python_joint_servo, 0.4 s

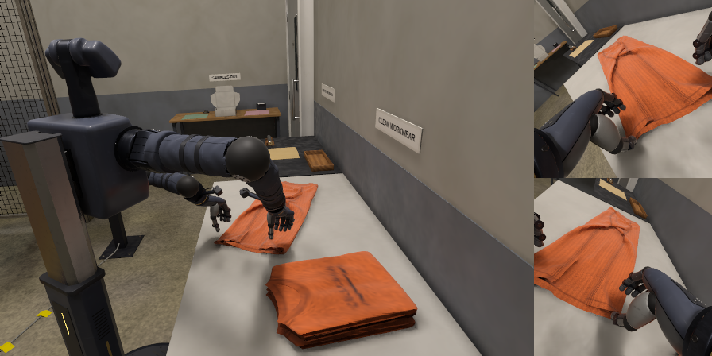R joints 55 102 -96 120 -121 14 -146, 362 -420 907, 1 16 -99, 100 10 2, 43, tips 15 18 124, 21 76 125, 4 76 125, -12 78 122, -27 79 109. L joints 52 -16 -97 95 15 -105 111, 331 -216 907, 4 -15 -99, -100 -9 -2, 55, tips 15 -14 124, 21 -83 125, 4 -84 125, -12 -83 121, -27 -89 109. Torso joints 761. Base. Camera -530 -921 1499, 81 47 -36, 49 -87 -5
right.servo_j([0.963, 1.785, -1.670, 2.095, -2.110, 0.238, -2.554])
right.gripper.move(0.043)
right.move_thumb(0.015, 0.018, 0.124)
right.move_index(0.021, 0.076, 0.125)
right.move_middle(0.004, 0.076, 0.125)
right.move_ring(-0.012, 0.078, 0.122)
right.move_little(-0.027, 0.079, 0.109)
left.servo_j([0.911, -0.285, -1.694, 1.653, 0.262, -1.833, 1.941])
left.gripper.move(0.055)
left.move_thumb(0.015, -0.014, 0.124)
left.move_index(0.021, -0.083, 0.125)
left.move_middle(0.004, -0.084, 0.125)
left.move_ring(-0.012, -0.083, 0.121)
left.move_little(-0.027, -0.089, 0.109)
torso.move(0.761)
base.move(0.000, 0.000, 0.000)

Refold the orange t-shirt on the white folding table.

right.servo_j([1.066, 1.730, -1.839, 2.039, -2.355, 0.183, -2.347])
right.gripper.move(0.044)
right.move_thumb(0.015, 0.017, 0.124)
right.move_ring(-0.012, 0.077, 0.122)
left.servo_j([0.938, -0.290, -1.782, 1.604, 0.282, -1.760, 2.020])
left.gripper.move(0.044)
left.move_thumb(0.015, -0.021, 0.124)
left.move_index(0.021, -0.074, 0.125)
left.move_middle(0.004, -0.078, 0.125)
left.move_ring(-0.012, -0.077, 0.121)
left.move_little(-0.027, -0.080, 0.109)
